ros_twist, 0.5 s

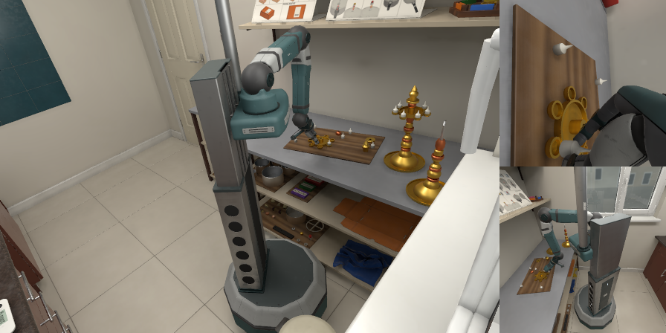R 259 411 69, 49 8 -87, -16 99 0, 6, tips 15 31 124, 16 60 126, 7 44 67. Base. Camera 244 -1036 865, -21 82 -53, 98 15 -15

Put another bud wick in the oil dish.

twist: {linear: {x: 0.023, y: 0.032, z: 0.020}, angular: {x: 0.00, y: 0.00, z: -0.03}}
gripper: {position: 0.000}
thumb: {thumb_x: 0.000, thumb_y: 0.000, thumb_z: 0.000}
index: {index_x: 0.000, index_y: 0.000, index_z: 0.000}
middle: {middle_x: 0.000, middle_y: 0.001, middle_z: -0.003}
cmd_vel: {linear: {x: 0.000, y: 0.000}, angular: {z: 0.000}}
